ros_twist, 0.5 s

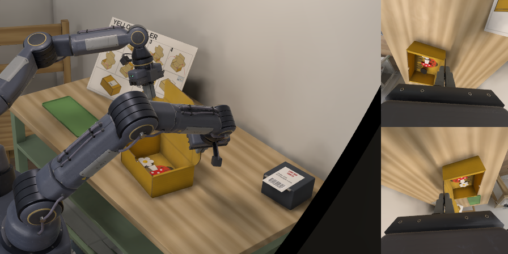R 579 -201 173, 23 57 -79, -93 36 0, 2. L 619 103 174, 4 -34 -94, 99 12 0, 2. Base. Camera -441 -1342 1161, 56 65 -51, 78 -62 7

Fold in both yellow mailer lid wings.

right_twist: {linear: {x: -0.035, y: 0.024, z: -0.001}, angular: {x: -0.01, y: 0.01, z: -0.73}}
right_gripper: {position: 0.000}
left_twist: {linear: {x: -0.039, y: -0.012, z: -0.001}, angular: {x: 0.01, y: -0.01, z: 0.73}}
left_gripper: {position: 0.000}
cmd_vel: {linear: {x: 0.000, y: 0.000}, angular: {z: 0.000}}
